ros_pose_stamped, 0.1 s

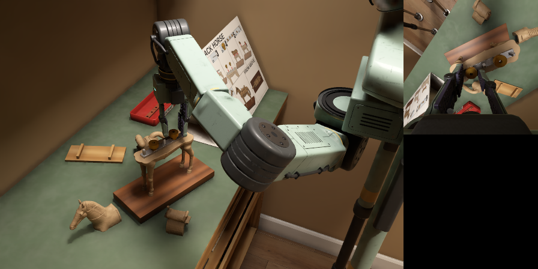R 613 81 191, 0 0 -100, 74 68 0, 32. Base. Camera 228 809 792, 31 -74 -60, -91 -41 2
pose: {position: {x: 0.6135, y: 0.0806, z: 0.1912}, orientation: {x: -0.403, y: -0.915, z: 0.002, w: 0.001}}
gripper: {position: 0.0319}
base: {forward: 0.0000, left: 0.0000, turn_left: 0.000}

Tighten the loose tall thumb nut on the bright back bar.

pose: {position: {x: 0.6133, y: 0.0817, z: 0.1913}, orientation: {x: -0.156, y: -0.988, z: 0.002, w: 0.000}}
base: {forward: -0.0001, left: 0.0000, turn_left: 0.000}
